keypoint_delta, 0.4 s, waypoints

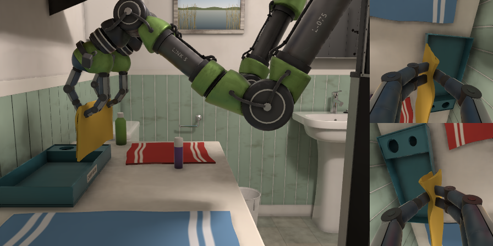R -219 107 983, -22 98 2, 97 22 -6, 2, tips 0 -9 145, 12 10 145, -12 10 146. L -230 105 794, -22 98 0, -98 -22 0, 2, tips 0 9 144, 12 -10 146, -12 -11 146. Base. Camera 318, 0 17 99, 100 0 0

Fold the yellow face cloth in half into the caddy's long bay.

R383520509487495496478495498t500509496i500496498m500492497 L391520506486494501476495500t500490496i500509497m500507497 B500500500
